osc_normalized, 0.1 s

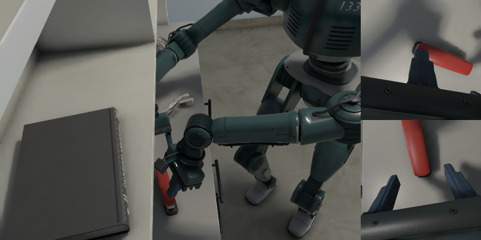R 576 -173 878, 26 46 -85, 87 -50 -1, 72. L 631 -52 900, 39 -14 -91, -34 -94 0, 0. Camera 873 306 1627, -43 -52 -73, -71 70 -8

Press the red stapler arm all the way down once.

[0.015, 0.022, -0.053, 0.000, 0.000, 0.000, -0.31, 0.016, -0.010, -0.017, 0.000, 0.000, 0.000, 1.00]
